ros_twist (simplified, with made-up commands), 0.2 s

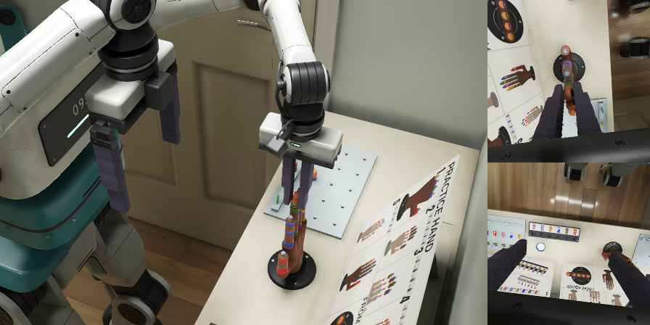R 360 -139 477, 0 0 -100, 0 100 0, 128. L 497 101 231, 0 0 -100, -100 -2 0, 16. Base. Camera 729 -650 1094, -29 65 -70, 92 40 -1

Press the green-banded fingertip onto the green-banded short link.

right_twist: {linear: {x: 0.000, y: 0.000, z: 0.000}, angular: {x: 0.00, y: 0.00, z: 0.00}}
right_gripper: {position: 0.128}
left_twist: {linear: {x: -0.001, y: 0.000, z: -0.024}, angular: {x: 0.00, y: 0.00, z: 0.00}}
left_gripper: {position: 0.000}
cmd_vel: {linear: {x: 0.000, y: 0.000}, angular: {z: 0.00}}
